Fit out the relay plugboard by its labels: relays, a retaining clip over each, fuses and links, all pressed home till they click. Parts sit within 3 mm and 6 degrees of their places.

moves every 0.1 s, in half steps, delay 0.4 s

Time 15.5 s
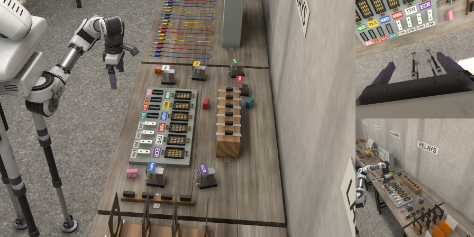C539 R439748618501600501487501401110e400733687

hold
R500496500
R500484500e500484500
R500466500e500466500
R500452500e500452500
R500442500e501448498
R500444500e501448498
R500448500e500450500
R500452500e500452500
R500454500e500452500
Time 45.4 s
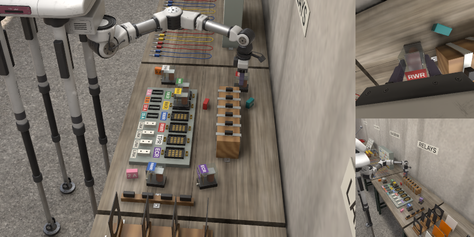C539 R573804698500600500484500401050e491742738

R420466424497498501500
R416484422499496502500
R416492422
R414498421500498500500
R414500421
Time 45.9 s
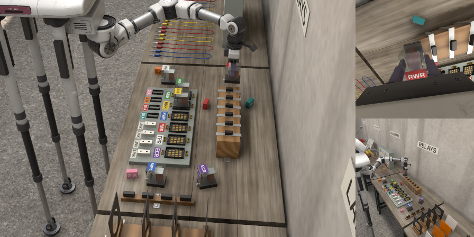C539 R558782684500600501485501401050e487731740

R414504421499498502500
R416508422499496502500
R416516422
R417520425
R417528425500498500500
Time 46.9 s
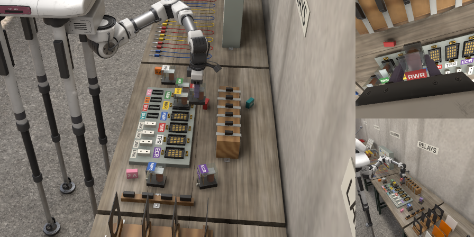C539 R517786645500600500489500401050e491726732

R473546475
R487536490
R497518498
hold
hold
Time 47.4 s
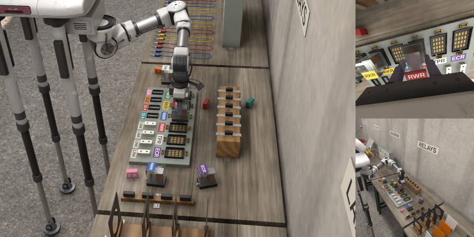C539 R500797629500600500491500400050e498729719

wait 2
R501504498
R501510498
R501514498
R500516500
R498524499
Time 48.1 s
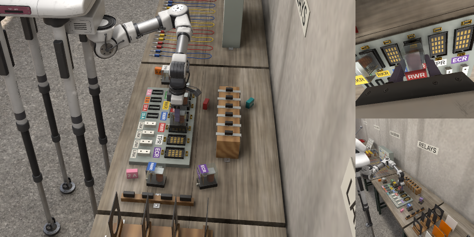C539 R498802628500600500492500400050e499731718

R498530499
R500538500
R500548500
R500546500
R498536499
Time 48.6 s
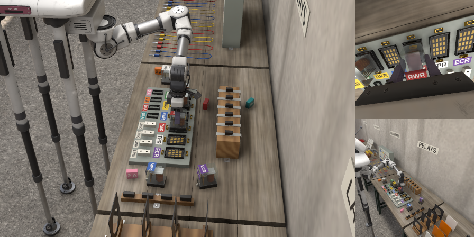C539 R498805628500600500492500400050e500733717

R500518500
R500500500
R500496500
R500494500
hold
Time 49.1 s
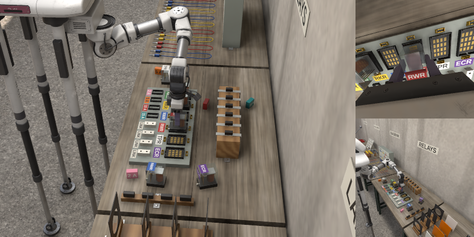C539 R498807628501600500491500400050e500734716

hold
hold
R498498499499500502512
hold
hold
hold
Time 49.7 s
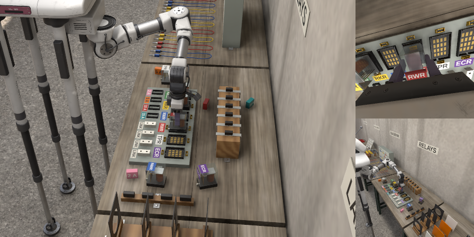C539 R498807628501600500491500400050e500733717

hold
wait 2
R500484500
R501462498
R498438492
R493428477500500500512
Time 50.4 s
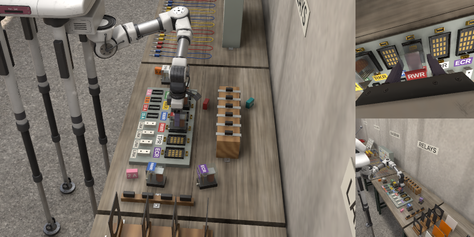C539 R498807628500600500491500400062e500733717

R479444446501502498500
R464468416500504500500
R455490396
R454498393500504500500
R454502393500504500500
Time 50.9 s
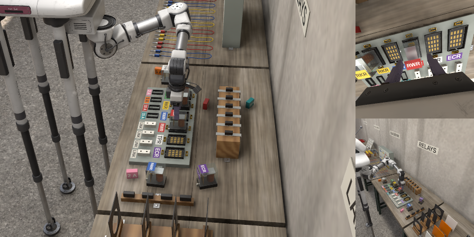C539 R497795625500600500492500400062e499728716

R455502396500504500500
R454502393500504500500
R455500396
R459500405498504499500
R466500421
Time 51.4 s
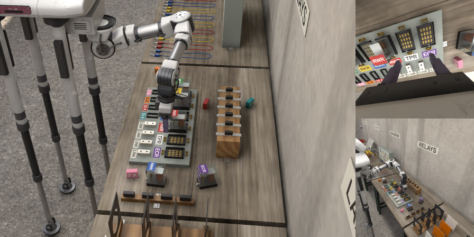C539 R487792599500600500488500401074e503726691

R477500442
R484500460500502500500
R492500479
hold
hold
